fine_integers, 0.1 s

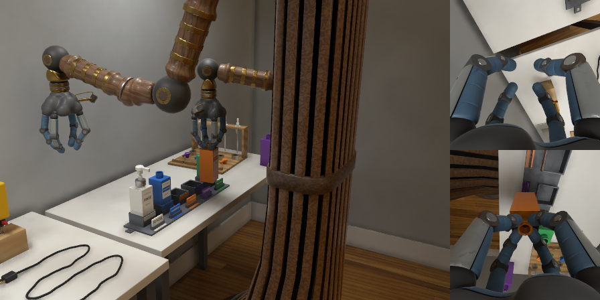R 325 -64 222, 0 -1 -100, 81 -59 1, 20, tips 0 -20 179, 20 0 179, 0 20 179, -19 0 179. L 614 363 281, 0 0 -100, -91 -43 0, 50, tips 0 35 178, 34 0 179, 0 -35 179, -35 0 179. Base. Camera -548 1271 698, 49 -82 -30, -86 -52 0
32520,-6391,22186,27924,14153,-33,2000,0,-1989,17861,2029,-2,17854,37,1971,17883,-1943,37,17867,61403,36340,28077,26494,-16825,54,4992,0,3499,17848,3448,4,17861,1,-3453,17869,-3461,5,17858,0,0,0

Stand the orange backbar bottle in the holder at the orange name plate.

35323,-1327,22200,28516,13148,-22,522,0,-561,17072,-17,2,16656,20,-162,16628,172,21,16596,61431,36330,28050,26494,-16826,45,5070,0,3495,17853,3458,4,17839,1,-3470,17843,-3470,5,17836,-5,-6,-1
